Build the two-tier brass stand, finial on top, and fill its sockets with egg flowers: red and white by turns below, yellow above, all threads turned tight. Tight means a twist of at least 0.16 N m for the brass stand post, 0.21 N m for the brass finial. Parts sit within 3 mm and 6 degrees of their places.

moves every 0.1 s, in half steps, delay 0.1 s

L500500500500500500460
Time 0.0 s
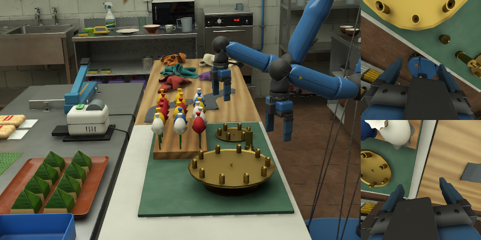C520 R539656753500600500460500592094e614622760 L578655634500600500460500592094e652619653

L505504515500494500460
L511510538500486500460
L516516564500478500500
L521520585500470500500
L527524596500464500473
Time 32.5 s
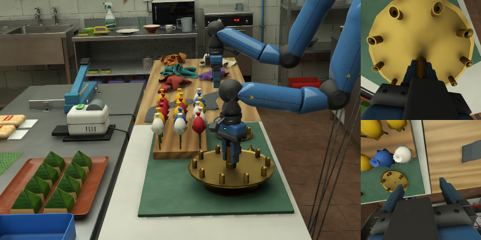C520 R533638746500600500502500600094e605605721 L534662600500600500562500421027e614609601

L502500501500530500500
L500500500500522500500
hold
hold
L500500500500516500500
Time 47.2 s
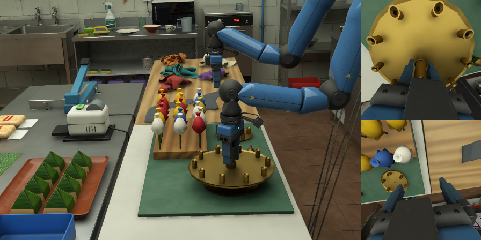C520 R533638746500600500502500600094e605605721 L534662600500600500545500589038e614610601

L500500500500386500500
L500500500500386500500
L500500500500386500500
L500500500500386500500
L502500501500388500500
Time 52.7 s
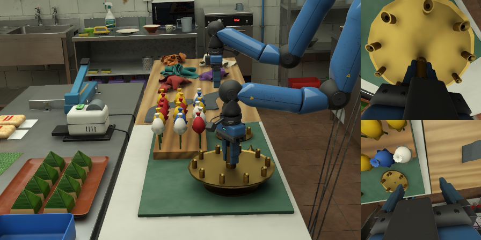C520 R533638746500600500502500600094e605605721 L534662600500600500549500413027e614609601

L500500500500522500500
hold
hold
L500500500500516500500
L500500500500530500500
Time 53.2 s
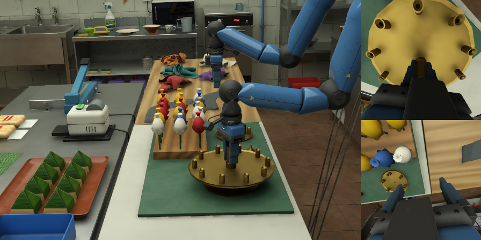C520 R533638746500600500502500600094e605605721 L534662600500600500534500406027e614609601

L500500500500524500500
hold
hold
L502500501500500500510
hold
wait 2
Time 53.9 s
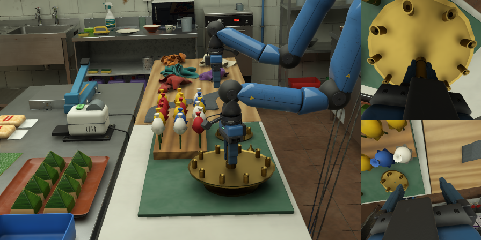C520 R533638746500600500502500600094e605605721 L534663600500600500524500403027e614609601

L500498500
hold
hold
hold
L500500500500458500500
L500500500500414500500
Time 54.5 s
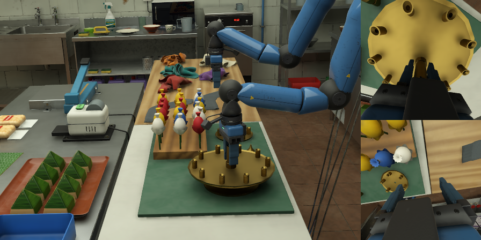C520 R533638746500600500502500600094e605605721 L534662600500600500528500404037e614610601

L500500500500398500500
L500498500500404500500
L500498500500440500500
hold
hold
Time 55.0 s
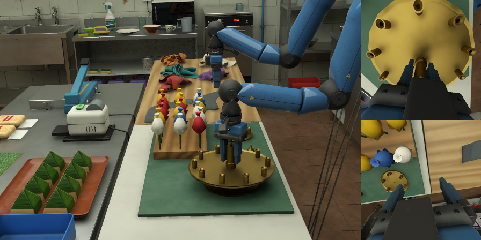C520 R533638746500600500502500600094e605605721 L534662600500600500586500448037e614609601

L500500500500500500463
hold
hold
hold
L500500500
hold
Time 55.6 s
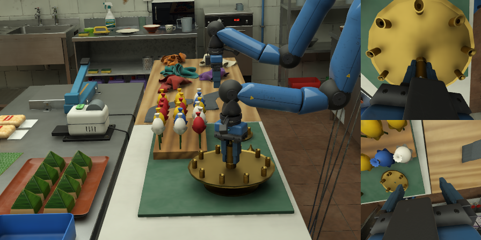C520 R533638746500600500502500600094e605605721 L534662600500600500586500449027e614609601

hold
hold
L500500500500530500500
L500500500500554500500
L500500500500540500500
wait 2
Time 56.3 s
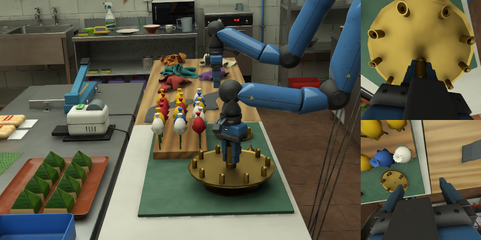C520 R533638746500600500502500600094e605605721 L534662600500600500571500429026e614609601

L500500500500532500500
L500500500500556500500
L502500501500540500500
L502500501500516500500
hold
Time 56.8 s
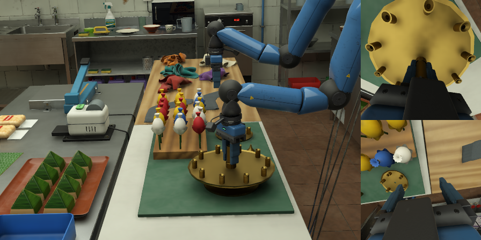C520 R533638746500600500502500600094e605605721 L534662600500600500550500413027e614610601

L500500500
L500500500500500500511
hold
hold
hold
hold
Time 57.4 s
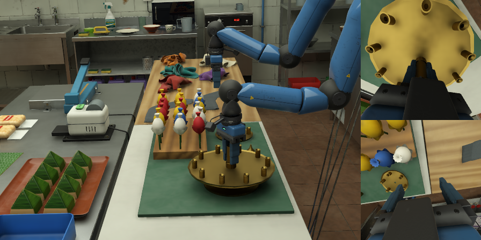C520 R533638746500600500502500600094e605605721 L534663600500600500548500412033e614609601

hold
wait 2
R513516483500508500460 L500474500
R529534464500518500460 L500448500499498502500
R542548447500526500460 L499424497499494502500
R550556436500532500500 L497414492501488503500
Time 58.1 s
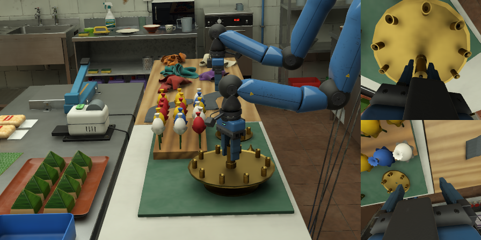C520 R537643741500600500511500599092e612608717 L534655600499600500549500413038e613609601

R555564429500534500460 L485426477503466503500
R552564430500534500468 L473452464507442505500
R548558437500532500500 L467480451509424505500
R542550446499528502500 L471498442507412505500
R530536460497520501500 L488502436505408504500
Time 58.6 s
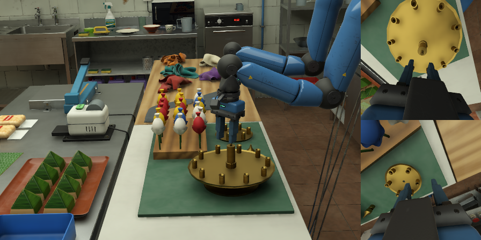C520 R550659724500600501539499592052e628612711 L529641593494600503579506439038e608608599

R519522477498510499500 L509498433506408502500
R511510489500504500500 L533494431508408501500
L551492429508408501500
R500498500 L562490427509406499500
L567488427509406499500
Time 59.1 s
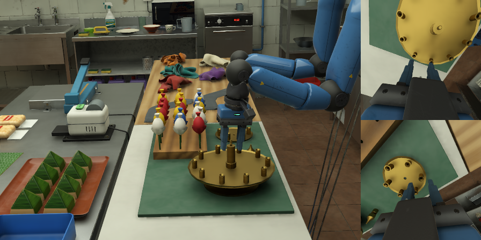C520 R555664718500600500548500588038e634612710 L533641574490599503597509524038e612609594

L569488426510408502500
L569488426509408504500
L567488425509408505500
L567488425508408507500
L568488423506408507500
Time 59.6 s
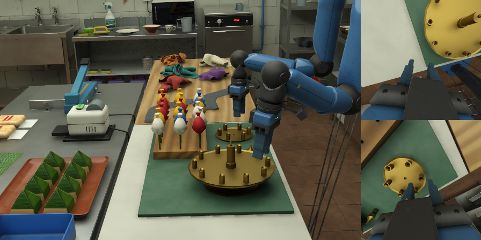C520 R554664718500600500548500588038e634612710 L552637553484599502542505591038e623611592

L565486424503410508500
L561488431502418507500
L551490440502430507500
L535494458500450506500
L522496476499470504500
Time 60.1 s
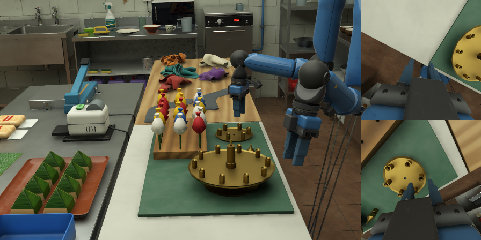C520 R554664718500600500548500588038e634612710 L569634534479597492464500593038e629612593

L509498488
hold
hold
L500500500500500500500
R500502500
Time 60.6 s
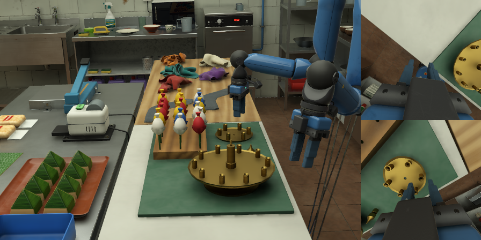C520 R554664718500600500548500588038e634612710 L572634531478597488452500588038e630612593

R502518501
R502536501
R502550501
R502556501
R502548501
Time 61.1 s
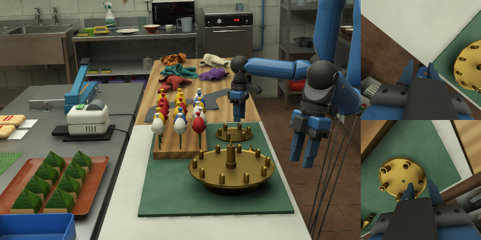C520 R555671718500600500548500588038e634612710 L572634531478597488452500588038e630612593

R500534500500500500462
R500518500
R500506500
hold
hold
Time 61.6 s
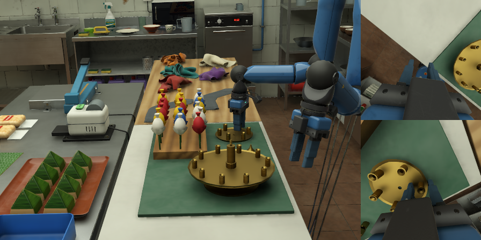C520 R555680718500600500548500588038e634612710 L572634531478597488452500588038e630612593

hold
hold
hold
hold
R500474496
R497450486500496500500
